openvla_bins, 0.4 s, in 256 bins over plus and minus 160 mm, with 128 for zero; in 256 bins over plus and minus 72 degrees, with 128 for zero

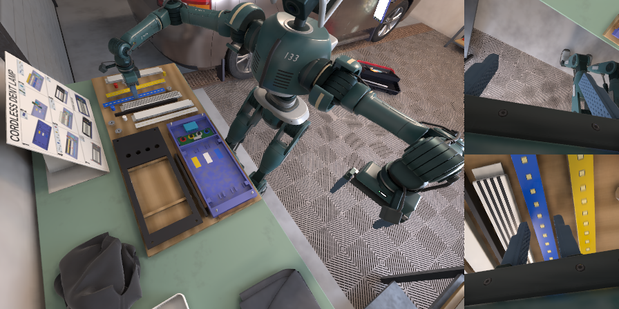R -447 -283 973, -12 56 82, -52 -74 43, 33. L 305 126 525, -12 56 82, -69 -64 34, 110. Base. Camera 1564, 12 -56 -82

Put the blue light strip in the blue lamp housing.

126 135 138 128 128 128 77 128 128 128 128 128 128 255 128 128 128
